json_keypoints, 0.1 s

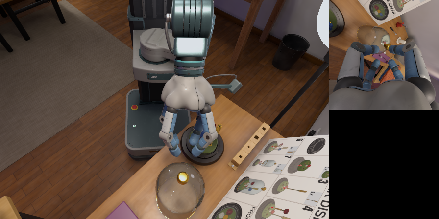R 596 42 281, 58 -5 -81, 53 -74 42, 42, tips 0 -31 157, 30 0 158, 0 30 158, -30 0 158. Base. Camera 790 -22 714, -56 5 -83, 7 100 1
{"arm": {"points": [525.8, 47.9, 378.3, 579.4, 65.3, 267.9, 612.0, 19.4, 293.9], "thumb": [0.0, -30.5, 157.2], "index": [30.1, 0.0, 157.6], "middle": [0.0, 30.4, 157.5], "ring": [-30.0, 0.0, 157.9]}, "base": [0.0, 0.0, 0.000]}

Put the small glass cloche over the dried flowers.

{"arm": {"points": [535.4, 47.5, 380.6, 590.4, 64.2, 270.8, 621.2, 16.9, 296.5], "index": [30.2, 0.0, 157.6], "middle": [0.0, 30.5, 157.5], "ring": [-29.7, 0.0, 157.9]}, "base": [0.1, 0.0, 0.000]}
